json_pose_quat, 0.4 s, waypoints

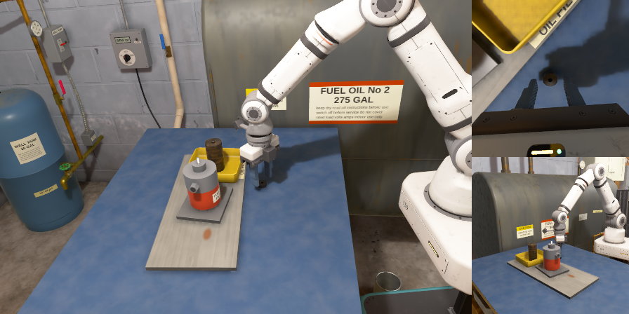R 545 -152 34, 0 0 -100, -74 -67 0, 44. Camera 592 709 679, 2 -84 -55, -99 4 -9
{"arm": {"position": [0.545, -0.152, 0.034], "rotation": [0.000, 0.914, -0.406, 0.000], "gripper": 0.044}}

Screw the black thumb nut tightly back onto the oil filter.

{"arm": {"position": [0.545, -0.153, 0.017], "rotation": [0.000, 0.914, -0.406, 0.001], "gripper": 0.039}}
